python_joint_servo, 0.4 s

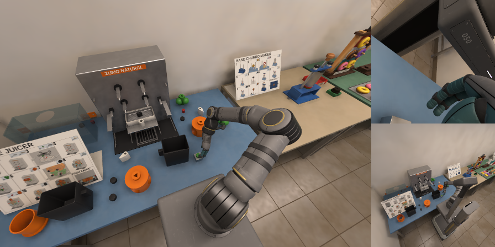R joints 72 60 56 107 -28 75 -155, 340 -87 91, 13 22 -97, -86 50 0, 42, tips 13 12 105, 18 67 105, 4 67 105. Torso joints 577. Base. Camera 11 131 785, 60 -23 -77, -36 -93 0
arm.servo_j([1.253, 1.042, 0.974, 1.862, -0.482, 1.304, -2.713])
arm.gripper.move(0.042)
arm.move_thumb(0.013, 0.012, 0.105)
arm.move_index(0.018, 0.067, 0.105)
arm.move_middle(0.004, 0.067, 0.105)
torso.move(0.577)
base.move(0.000, 0.000, 0.000)

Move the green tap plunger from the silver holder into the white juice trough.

arm.servo_j([1.189, 1.125, 0.912, 1.824, -0.526, 1.242, -2.704])
arm.move_thumb(0.013, 0.013, 0.104)
